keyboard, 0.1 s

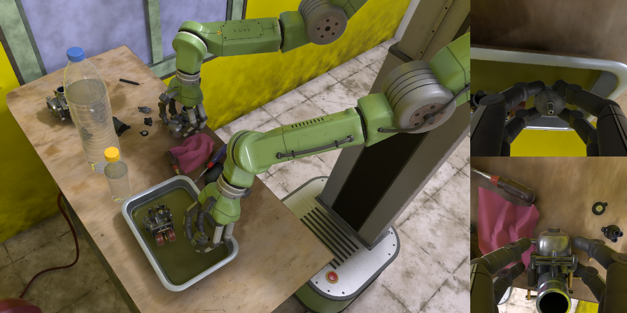R -79 782 738, -11 98 -13, -81 -1 59, 51, tips 18 -29 147, 18 38 146, -18 36 147, -18 -40 147. L -7 783 395, -36 89 -30, 63 0 -77, 10, tips 20 14 144, 18 -13 144, -18 -15 145, -18 17 146. Camera 826, 7 77 63, 100 -9 0

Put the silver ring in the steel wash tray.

R> z29 thumb 0 -2 0 ring 0 -1 0 L> f3 x10
